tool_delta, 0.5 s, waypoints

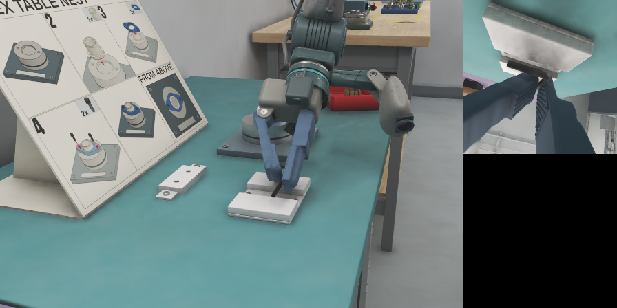R 63 260 605, -27 61 -74, 94 2 -33, 4. Camera 297, -1 35 94, 100 2 0

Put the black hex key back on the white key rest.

R511500507502502499496
